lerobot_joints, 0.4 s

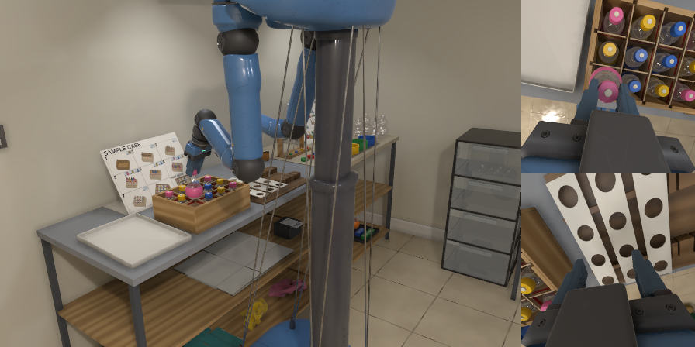R joints 10 12 87 0 -99 0, 505 -292 151, 0 0 -100, -17 -98 0, 68. L joints -22 -11 125 -8 -93 20, 417 113 234, 38 0 -92, 0 -100 0, 29. Torso joints 845. Base. Camera -754 1197 740, 58 -75 -32, -79 -61 -3
{"right_j1.pos": 10.1, "right_j2.pos": 12.0, "right_j3.pos": 86.9, "right_j4.pos": -0.1, "right_j5.pos": -98.8, "right_j6.pos": -0.1, "right_grip.pos": 72, "left_j1.pos": -22.2, "left_j2.pos": -11.2, "left_j3.pos": 125.0, "left_j4.pos": -8.3, "left_j5.pos": -93.0, "left_j6.pos": 20.3, "left_grip.pos": 31, "t1.pos": 845.0, "forward.pos": 0.0, "left.pos": 0.0, "turn_left.pos": 0.0}

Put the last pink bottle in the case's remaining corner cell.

{"right_j1.pos": 10.1, "right_j2.pos": 12.0, "right_j3.pos": 86.9, "right_j4.pos": -0.1, "right_j5.pos": -98.8, "right_j6.pos": -0.1, "right_grip.pos": 72, "left_j1.pos": -22.1, "left_j2.pos": -11.9, "left_j3.pos": 123.0, "left_j4.pos": -8.1, "left_j5.pos": -90.4, "left_j6.pos": 20.5, "left_grip.pos": 29, "t1.pos": 845.0, "forward.pos": 0.2, "left.pos": 0.0, "turn_left.pos": 0.0}
